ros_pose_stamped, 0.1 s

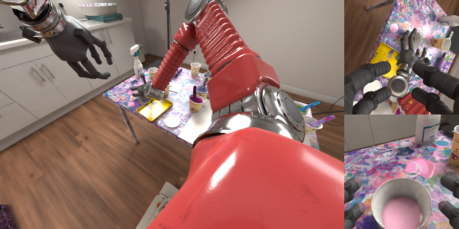R 602 -476 72, 81 -37 -45, -41 -91 0, 97, tips 18 -57 147, 18 56 147, -18 57 147, -18 -57 147. L 487 -246 333, 26 -49 -83, 38 -74 56, 26, tips 18 21 147, 18 -21 147, -18 -21 147, -18 21 147. Camera 104 -66 505, 36 -56 -74, -84 -54 0
right_pose: {position: {x: 0.6022, y: -0.4757, z: 0.0719}, orientation: {x: 0.832, y: -0.180, z: 0.512, w: 0.112}}
right_gripper: {position: 0.0969}
right_thumb: {thumb_x: 0.0182, thumb_y: -0.0569, thumb_z: 0.1468}
right_index: {index_x: 0.0184, index_y: 0.0561, index_z: 0.1470}
right_middle: {middle_x: -0.0184, middle_y: 0.0566, middle_z: 0.1469}
right_ring: {ring_x: -0.0184, ring_y: -0.0568, ring_z: 0.1469}
left_pose: {position: {x: 0.4874, y: -0.2460, z: 0.3330}, orientation: {x: 0.930, y: 0.226, z: 0.069, w: 0.282}}
left_gripper: {position: 0.0258}
left_thumb: {thumb_x: 0.0184, thumb_y: 0.0206, thumb_z: 0.1466}
left_index: {index_x: 0.0184, index_y: -0.0212, index_z: 0.1466}
left_middle: {middle_x: -0.0184, middle_y: -0.0207, middle_z: 0.1466}
left_ring: {ring_x: -0.0184, ring_y: 0.0211, ring_z: 0.1465}

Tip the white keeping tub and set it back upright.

right_pose: {position: {x: 0.6036, y: -0.4761, z: 0.0452}, orientation: {x: 0.832, y: -0.180, z: 0.513, w: 0.111}}
right_gripper: {position: 0.0974}
right_thumb: {thumb_x: 0.0182, thumb_y: -0.0573, thumb_z: 0.1468}
right_index: {index_x: 0.0184, index_y: 0.0560, index_z: 0.1470}
right_middle: {middle_x: -0.0184, middle_y: 0.0565, middle_z: 0.1468}
right_ring: {ring_x: -0.0184, ring_y: -0.0572, ring_z: 0.1469}
left_pose: {position: {x: 0.4868, y: -0.2460, z: 0.3333}, orientation: {x: 0.930, y: 0.226, z: 0.069, w: 0.282}}
left_gripper: {position: 0.0260}
left_thumb: {thumb_x: 0.0184, thumb_y: 0.0212, thumb_z: 0.1468}
left_index: {index_x: 0.0184, index_y: -0.0209, index_z: 0.1468}
left_middle: {middle_x: -0.0184, middle_y: -0.0215, middle_z: 0.1466}
left_ring: {ring_x: -0.0184, ring_y: 0.0211, ring_z: 0.1467}
